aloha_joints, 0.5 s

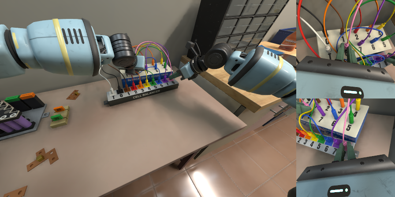R joints 118 47 -75 93 83 -53 2, 679 -179 880, 54 50 -68, 69 -73 1, 11. L joints 145 12 -110 80 68 -53 70, 713 2 910, 72 -17 -68, -22 -97 0, 11. Torso joints 263. Base. Camera 235 -8 1167, 71 -8 -70, -10 -99 0
[2.539, 0.208, -1.926, 1.403, 1.181, -0.923, 1.214, 0.10, 2.053, 0.820, -1.302, 1.626, 1.448, -0.925, 0.035, 0.10, 0.263, 0.000, 0.000, 0.000]

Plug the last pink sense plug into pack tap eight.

[2.544, 0.203, -1.914, 1.385, 1.236, -0.943, 1.168, 0.00, 2.084, 0.807, -1.324, 1.610, 1.478, -0.961, 0.032, 0.00, 0.264, 0.000, 0.000, 0.000]
